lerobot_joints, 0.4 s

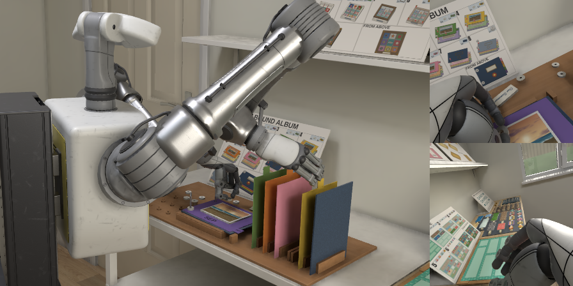R joints 128 32 -108 119 -103 97 24, 544 -78 284, 76 8 -65, 15 -99 5, 12, tips 16 36 134, 25 65 135, 6 65 135, -12 66 131. L joints 66 90 -100 140 19 -53 119, 521 313 82, 7 -24 -97, -95 -31 1, 4, tips 17 -36 122, 19 -65 124, 7 -48 72, -10 -45 64. Torso joints 672. Base. Camera -232 -1168 697, 41 87 -26, 91 -42 3
{"right_j1.pos": 128.4, "right_j2.pos": 32.1, "right_j3.pos": -108.5, "right_j4.pos": 119.3, "right_j5.pos": -102.7, "right_j6.pos": 97.1, "right_j7.pos": 23.8, "right_grip.pos": 12, "right_thumb_x.pos": 16.2, "right_thumb_y.pos": 36.2, "right_thumb_z.pos": 134.1, "right_index_x.pos": 24.5, "right_index_y.pos": 64.9, "right_index_z.pos": 134.9, "right_middle_x.pos": 5.9, "right_middle_y.pos": 64.9, "right_middle_z.pos": 134.8, "right_ring_x.pos": -11.7, "right_ring_y.pos": 65.7, "right_ring_z.pos": 131.4, "left_j1.pos": 66.1, "left_j2.pos": 90.3, "left_j3.pos": -99.8, "left_j4.pos": 139.5, "left_j5.pos": 18.8, "left_j6.pos": -52.9, "left_j7.pos": 119.4, "left_grip.pos": 4, "left_thumb_x.pos": 17.2, "left_thumb_y.pos": -35.7, "left_thumb_z.pos": 122.2, "left_index_x.pos": 19.0, "left_index_y.pos": -64.6, "left_index_z.pos": 124.0, "left_middle_x.pos": 7.2, "left_middle_y.pos": -47.6, "left_middle_z.pos": 72.4, "left_ring_x.pos": -10.5, "left_ring_y.pos": -45.1, "left_ring_z.pos": 64.4, "t1.pos": 671.7, "forward.pos": 0.0, "left.pos": 0.0, "turn_left.pos": 0.0}

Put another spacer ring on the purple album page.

{"right_j1.pos": 128.4, "right_j2.pos": 32.1, "right_j3.pos": -108.5, "right_j4.pos": 119.2, "right_j5.pos": -102.7, "right_j6.pos": 97.0, "right_j7.pos": 23.7, "right_grip.pos": 12, "right_thumb_x.pos": 16.3, "right_thumb_y.pos": 36.1, "right_thumb_z.pos": 134.2, "right_index_x.pos": 24.5, "right_index_y.pos": 64.9, "right_index_z.pos": 134.9, "right_middle_x.pos": 5.9, "right_middle_y.pos": 64.9, "right_middle_z.pos": 134.7, "right_ring_x.pos": -11.6, "right_ring_y.pos": 65.2, "right_ring_z.pos": 131.5, "left_j1.pos": 66.3, "left_j2.pos": 101.7, "left_j3.pos": -99.6, "left_j4.pos": 135.0, "left_j5.pos": 26.5, "left_j6.pos": -37.6, "left_j7.pos": 104.4, "left_grip.pos": 0, "left_thumb_x.pos": 17.2, "left_thumb_y.pos": -42.1, "left_thumb_z.pos": 120.2, "left_index_x.pos": 19.9, "left_index_y.pos": -58.1, "left_index_z.pos": 121.5, "left_middle_x.pos": 7.2, "left_middle_y.pos": -48.6, "left_middle_z.pos": 69.3, "left_ring_x.pos": -11.5, "left_ring_y.pos": -46.1, "left_ring_z.pos": 61.2, "t1.pos": 671.6, "forward.pos": -0.1, "left.pos": 0.0, "turn_left.pos": 0.0}
